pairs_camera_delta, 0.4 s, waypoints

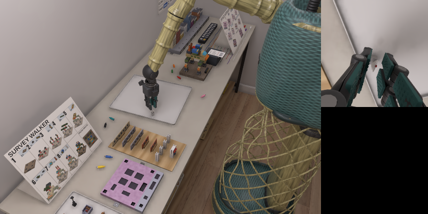R -55 -15 1699, -1 75 66, 82 -38 43, 21. Base. Camera 1188, 1 -75 -66

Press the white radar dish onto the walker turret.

position x=+0 y=+6 z=+6 rotation rx=-0.5 ry=-0.4 rz=-0.2 | base forward=+0 left=+0 turn_left=+0.0
